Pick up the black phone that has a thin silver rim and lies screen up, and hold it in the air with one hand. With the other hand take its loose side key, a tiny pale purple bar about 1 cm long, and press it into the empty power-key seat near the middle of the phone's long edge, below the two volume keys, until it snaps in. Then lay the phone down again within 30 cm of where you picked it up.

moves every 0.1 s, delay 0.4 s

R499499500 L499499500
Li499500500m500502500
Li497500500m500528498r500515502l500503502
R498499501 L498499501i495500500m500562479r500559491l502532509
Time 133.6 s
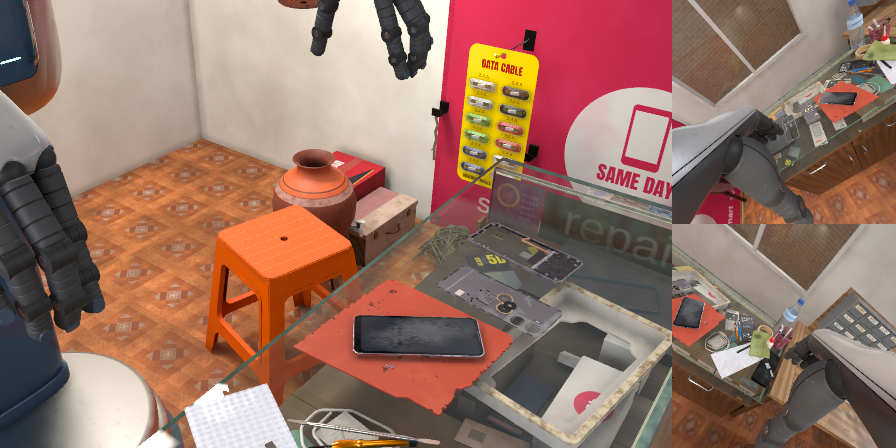C533 R434594372501600500581500441136t521485675i530648677m506649678r482650673l460647646e312580352 L510593511500600501419499559137t521516675i530351677m506351678r482350673l460353646e480588626

Li494500499m502576446r502583458l508576494
Li495500500m503553440r504568425l510585454
Lm502521459r503531440l506549435
R499499500 Lm501505484r501506472l501512453
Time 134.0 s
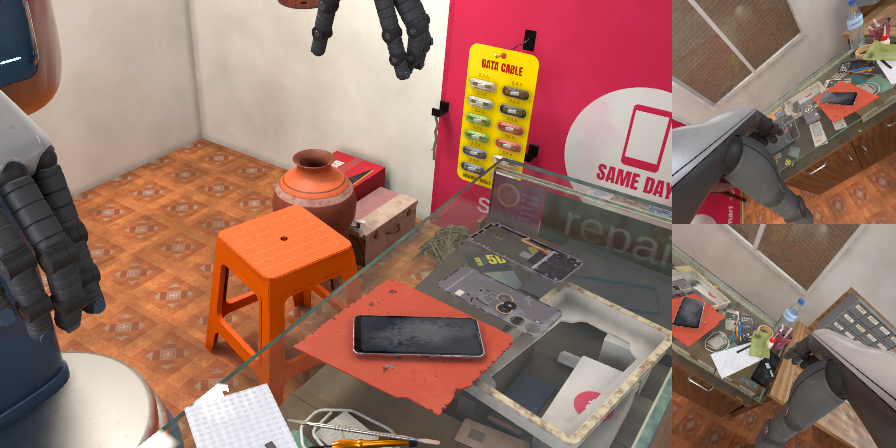C533 R434594372500600500581500441136t521485675i530648677m506649678r482650673l460647646e312580352 L510593511500600501419499559133t521516675i528352677m506371677r482361674l460356648e480588625

Lm501501491l501500483
Lr500499494l501500492
Lm500500496l501500495
hold
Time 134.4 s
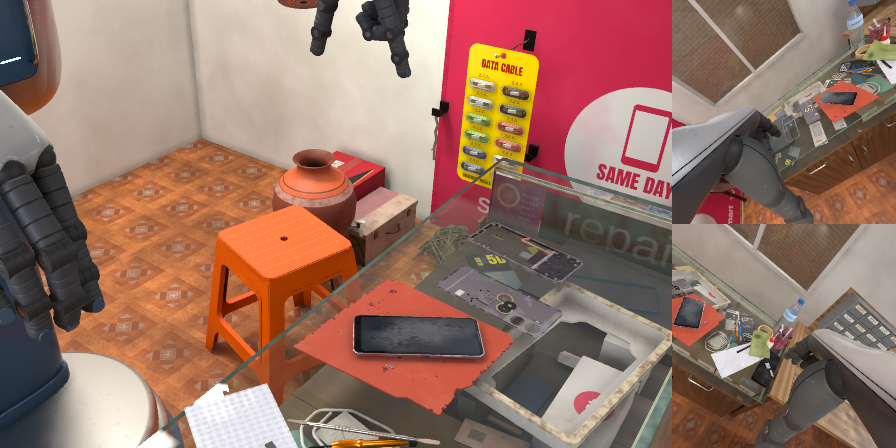C533 R433594372500600500581500441136t521485675i530648677m506649678r482650673l460647646e312580352 L510593511500600501419499559100t521516675i522352676m508438613r486444601l469446597e480588626

hold
hold
R501503502500498497500t500502501i500498501m500498500r500498500l500498501 L501501495500499500500t500498501i500509502
R504508503500496495500t500505501i500495501m500494500r500494500l500496502 L504505490500498501500t500494501i500513502
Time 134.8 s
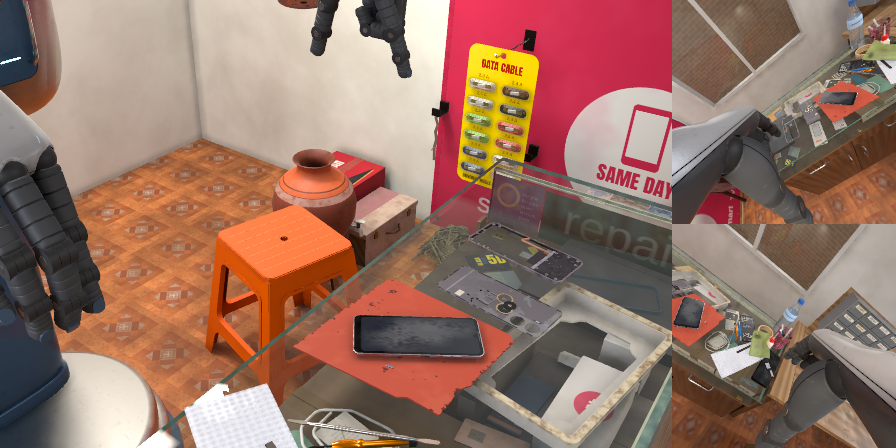C533 R434594372500600500581500441136t521485675i530648677m506649678r482650673l460647646e312580352 L510593511500600501419499559100t521516675i522352676m509438606r486443595l470445585e480588626

R506514504499493493500t500508501i500492501m500491500r500491500l500494503 L507509483500497502500t500491501i500514501
R507517506499491490500t500510501i500492500m500490500r500490500l500494503 L509511478500496502500t500489501i500511500
R508517507499491488500t500510500i500497498m500490500r500490500 L510512476500496502500t500489501i500510500
R507515507499491488500t500510500i500498498m500489500r500490500l500497502 L508512476500496502500i500510500
R507513509499491488500t500510500i500497499m500489500r500490500l501496502 L508512476500496502500i500510500
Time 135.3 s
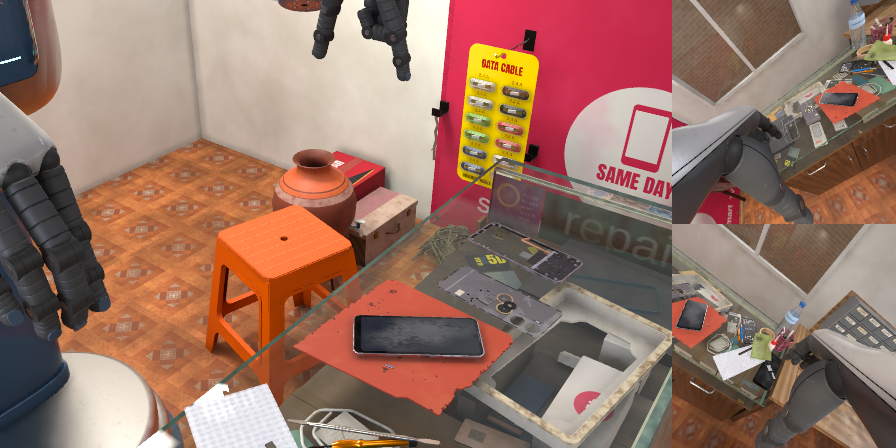C533 R434595373503600500582498442136t521486676i530646678m506648678r482648673l460645647e310582353 L510594510499600500419499558096t522515675i522357677m509438606r486443595l470445585e481590623

R507513509498491487500t500511500i500493500m500489500r500489500l501495502 L508511476500496501500t499499498i499510500
R507513509498491487500t500511500i500490500m500490500r500489500l501493503 L508512476500496501500t499495499i499510496
R507513509499492487500t500510500i500490500m500490500r500489500l500493503 L508512475500496501500t500492500i500511490
R508513509499492487500t500510500i500490500m500490500r500490500l500492503 L509512475500496501500t500490500i501510485
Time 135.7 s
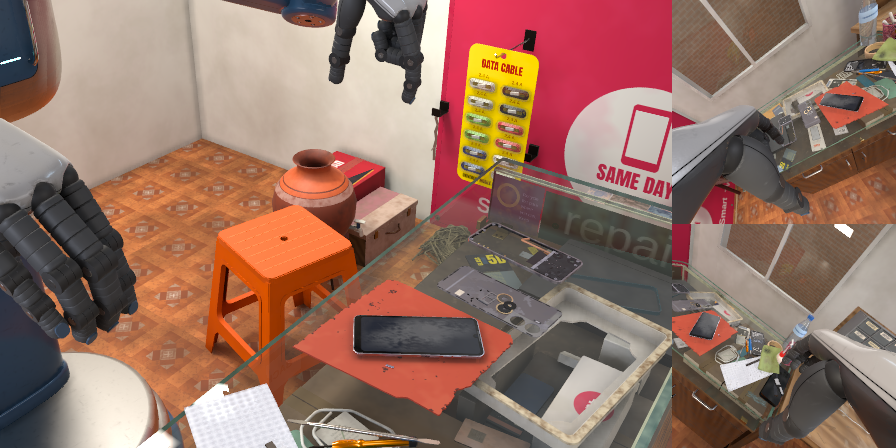C533 R440602375518598500588483455112t522500677i530635678m506633678r482633673l460639650e301588354 L515600499494600501415495553071t522499679i522375678m509438606r486443595l470445585e485595611

R508514510499492487500t500509500i500490500m500489500r500490500l500492501 L508512476500496501500t500489500i502509483
R507514510499492487500t500509500i500489500m500489500r500490500l500491500 L508511476500495501500t500489500i502509489
R506515511499492487500t500509500i500489500m500489500r500489500l500491500 L508511476501495501500t501490497i502509495
R505516511498493487500t500509500i500489500m500495500r500495500l500491500 L509512476501495501500t500490490i500503499
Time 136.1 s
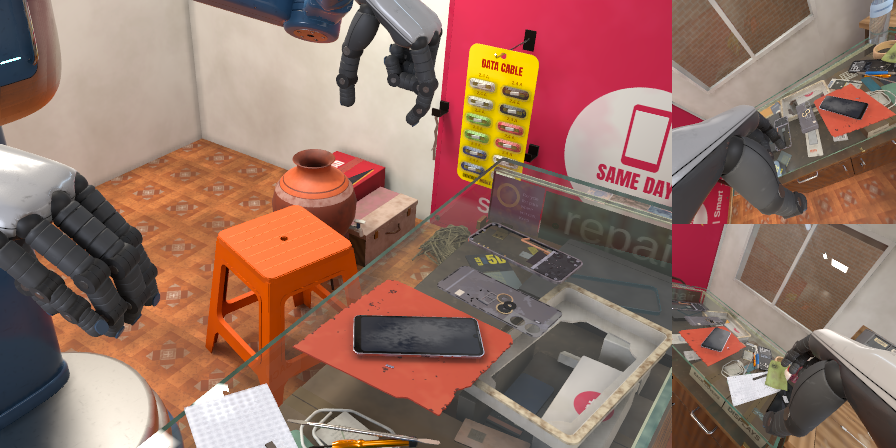C533 R444608379536593501588467468086t522514677i530624678m506619678r482619673l461631654e292593357 L520606488491600501413491548059t521495677i521390673m509438606r486443595l470445585e488599599

R505518512498494486500t500509500i500489500m500495500r500495500l500490500 L509512476500495500500t501489482i500504500
R505519514499494486500t500502500i500494500m500496500r500496500l500490500 L508512476500496500500t501490481i500503500
R504519515498494486500t500503500i500496500l500490500 L508512476500496501500t502491488
R502520516497495486500i500497500m500499500l500495500 L509512476500495501500t501491496
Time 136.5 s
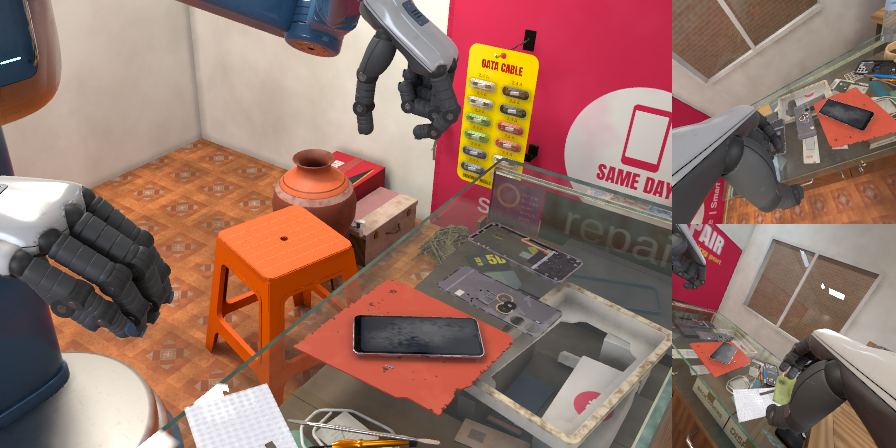C533 R448613383550587503585452478064t521524677i530612678m506607678r482608673l461620655e285599360 L523611479488599501410488542042t521483677i524401657m509438606r486443595l470445585e489602587

R502521517498496486500t500507499i500495499m500499500l500497500 L508512477500495500500t499501503i500503499m500500499r500500499l500500499
R501521519498497486500t500501500i500499500 L508512476500495500500t499498502i501508498m500500496r500499496l500499497
R501521521497498485500i500501500 L508512476501495500500t500504499i500501500m500499500r500500499l501500500
R501521521497500485500 L508512476501495500500t501498497r500500501l500500501
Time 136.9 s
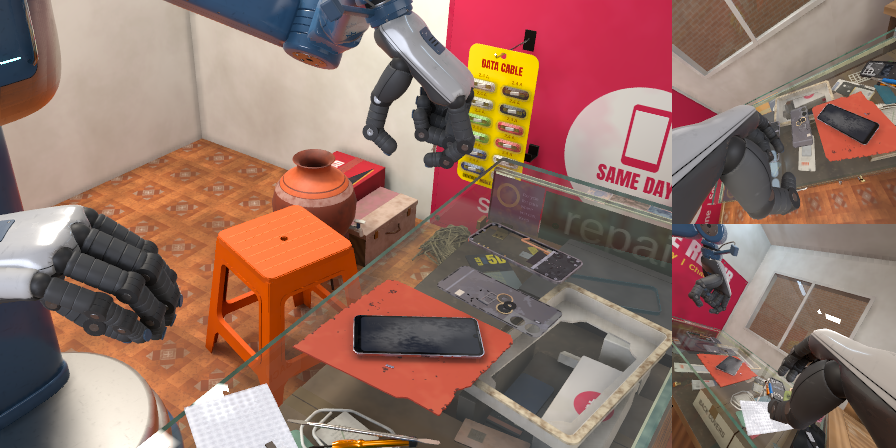C533 R452621388567574507574434489046t521532677i530600678m506599678r482600673l461605655e280609366 L528617467484599502408485536023t523467655i524406656m509439606r486443595l470445585e490603575

R501520521497501486500 L507512476500495500500t501496498i499496501
R502518522497502486500 L507512476500495500500m500500501l500500501
R503518522497503486500 L507512476500495500500t501496500
R504518522498504486500 L508512476500494499500
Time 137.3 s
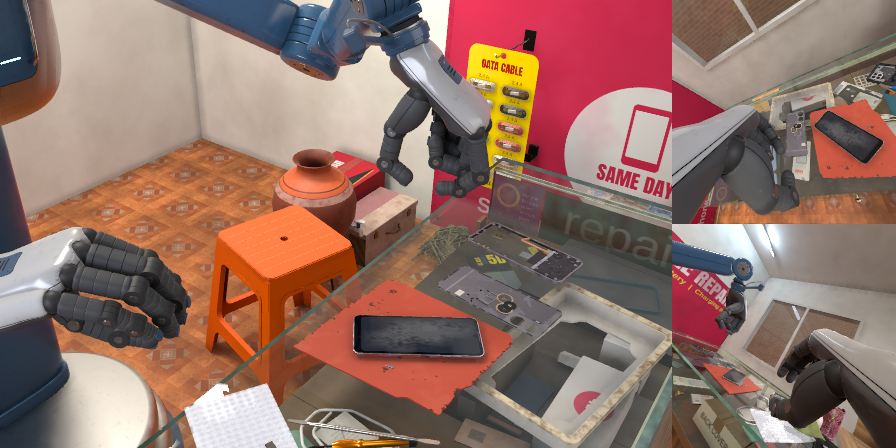C533 R453629396581558508559419495041t521535677i529598678m506598678r482599673l461603655e277630380 L532623456482598502406482528018t523464657i525411655m509439603r486443592l470444583e490604563

R506518522498505486500 L508512476500494499500e496495473
R508518521498507487500 L507512476500495499500
R509518520499508488500 L507512476500495500500
R510519520499508488500 L506512476500495500500
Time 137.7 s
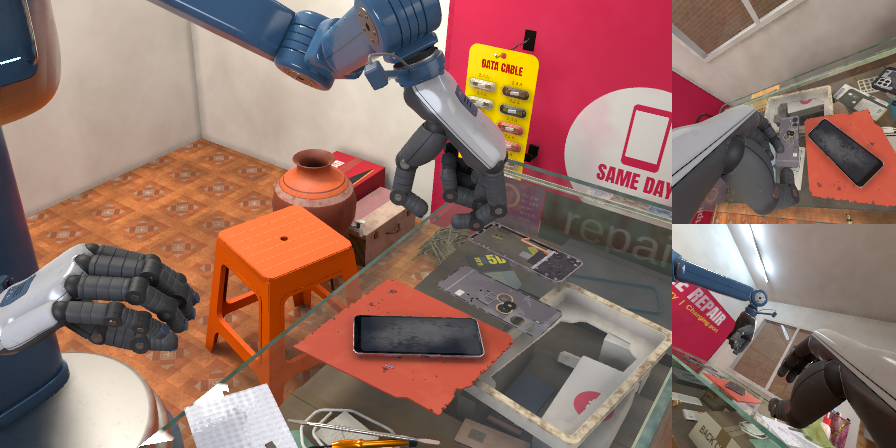C533 R454636404591540503540409498042t521534677i530598678m506598678r482599673l461602655e277652405 L536629445480598502404480521016t524460655i524407656m509438605r486443594l470445585e488604551

R512520520498509489500e533519568 L506512476500494499500
R513520520498510490500e536514565 L506513476500494499500
R513519519498509491500m500501500e536508557 L506512477500495499500
R510515515498508493500e530504543 L504509481500495498500
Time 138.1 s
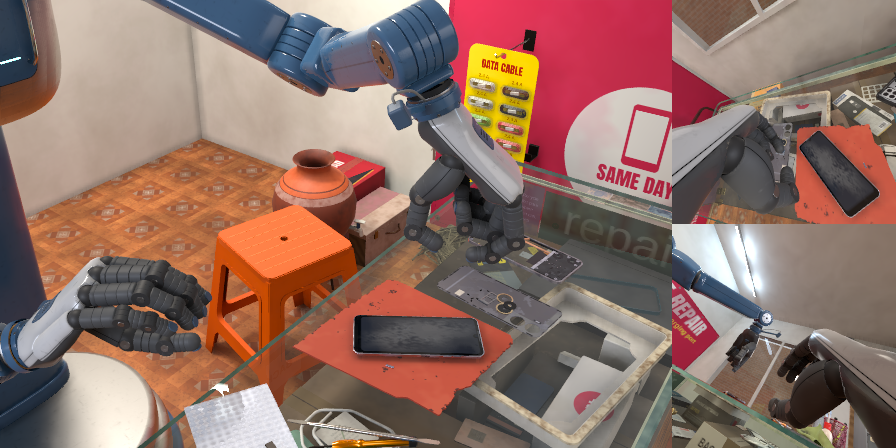C533 R457642411597523495523403498042t521534677i530598678m506598678r482599673l461602655e284668436 L539634435479598502403479514015t524459655i524407656m509438605r486443594l470445585e486602539

R506511512499506495500 L502506486500496498500
R503505506 L500502493
hold
R499498500 L499499501
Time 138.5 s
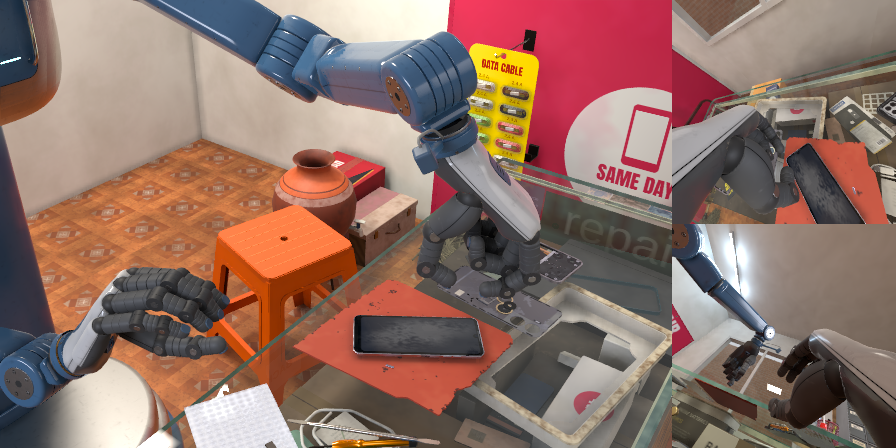C533 R462651419598505479505400499042t521534677i530598678m506598678r482599673l461602655e297674464 L543641423477597501403477505015t524459655i524407656m509438605r486443594l470445585e483599526

R499499501500500500500
hold
R499499500
hold
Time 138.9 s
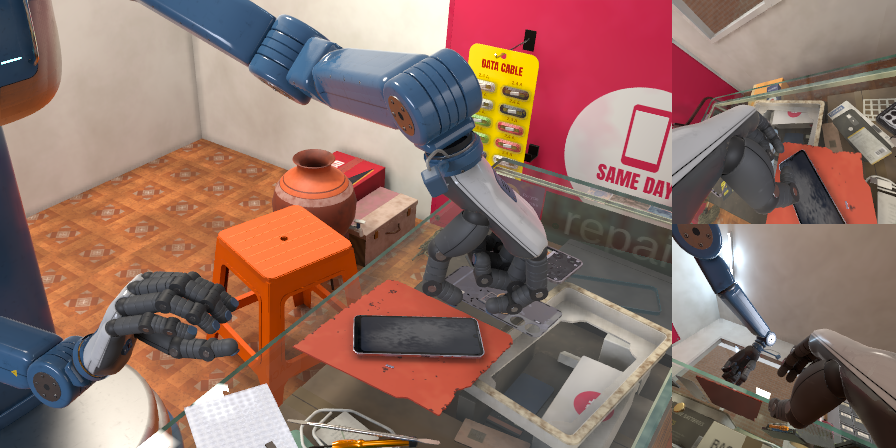C533 R464654422596500474500400500043t521534677i530598678m506599678r482599673l461602655e302674473 L544643420478598501402478502015t524459655i524407656m509438605r486443594l470445585e481598521

hold
L498497501
R498498500 L498497501
hold
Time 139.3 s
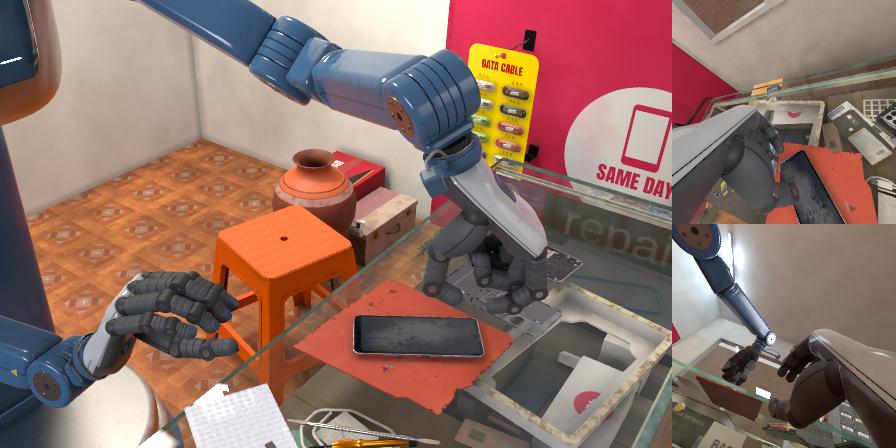C533 R464654422596500474500400500043t521534677i530598678m506599678r482599673l461602655e302674473 L544643420478598500402478502015t524459655i524407656m509438605r486443594l470445585e481598522

hold
hold
L499508500
L500519500
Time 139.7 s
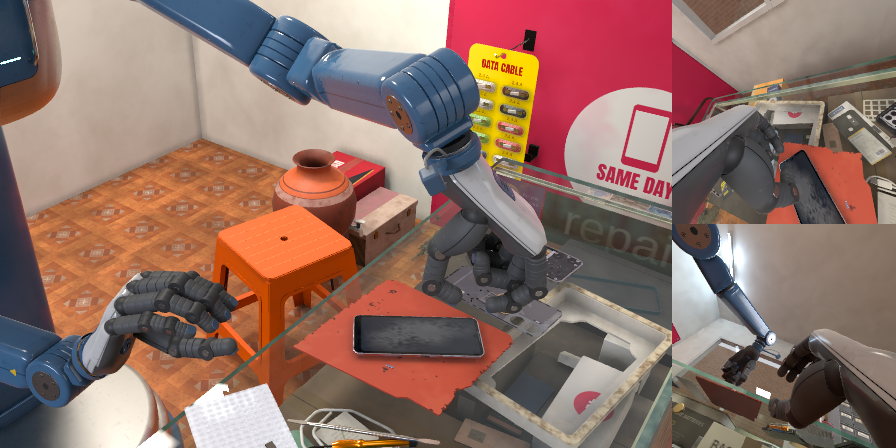C533 R464654422596500474500400500043t521534677i530598678m506599678r482599673l461602655e302674473 L544642420478598500402478502015t524459655i524407656m509438605r486443594l470445585e481598522

L501524501
L501522500
L500516501
L499508501
L499501500
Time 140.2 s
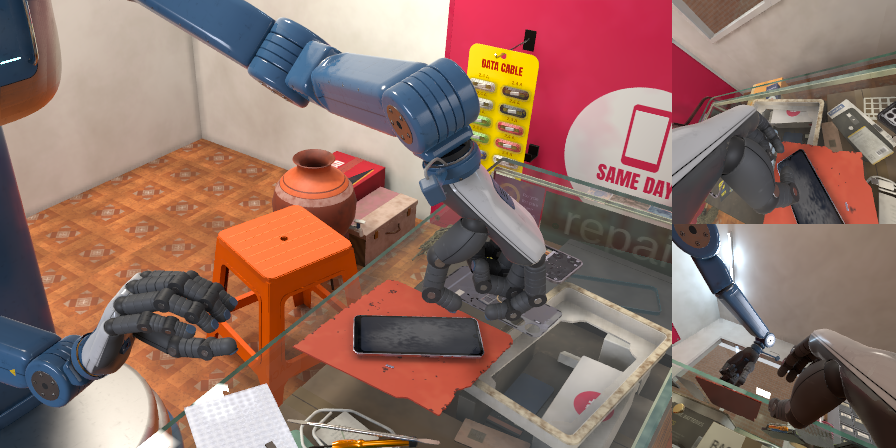C533 R464654422596500474500400500043t521534677i530598678m506599678r482599673l461602655e302674473 L544647420478598501402478502015t524459655i524407656m509438605r486443594l470445585e481600522

hold
hold
hold
L499500501
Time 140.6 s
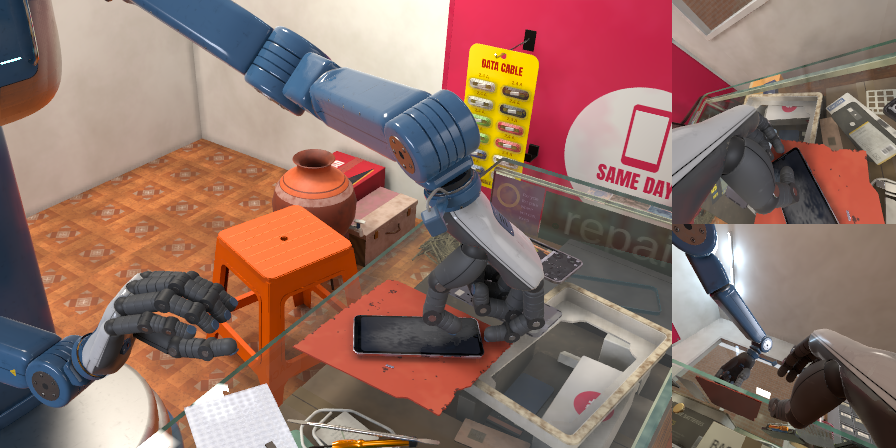C533 R464654422596500474500400500043t521534677i530598678m506599678r482599673l461602655e302674473 L545654420478598501402478502015t524459655i524407656m509438605r486443594l470445585e479603522

hold
L498500501
hold
hold
